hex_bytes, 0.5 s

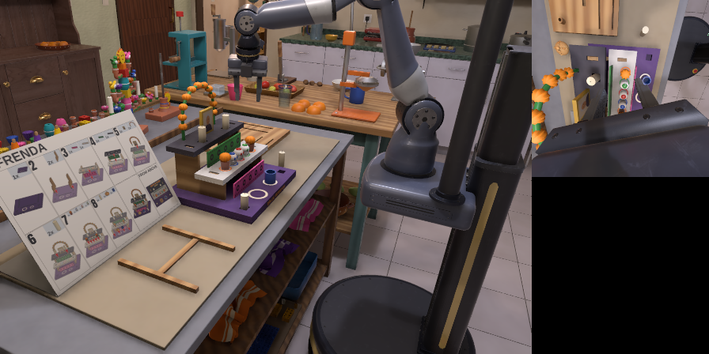R -43 309 1189, 1 99 16, 100 0 -6, 53. Base. Camera 595, 2 44 90, 100 -4 0

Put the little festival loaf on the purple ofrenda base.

A085C86488E28CE3A37EB800800800
